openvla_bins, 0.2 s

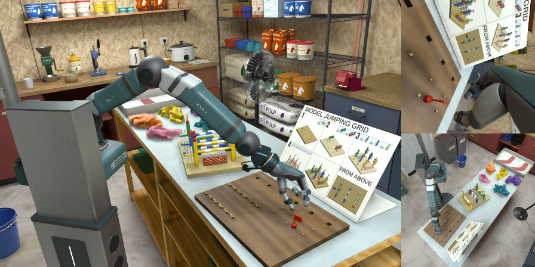R 293 211 973, 23 95 -21, 95 -18 26, 17, tips 15 24 125, 15 69 125, 7 44 74. Base. Camera 684, -7 -93 -37

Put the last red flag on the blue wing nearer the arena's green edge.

129 134 130 128 128 128 45 128 128 128 128 128 128 128 128 128 128 128 128
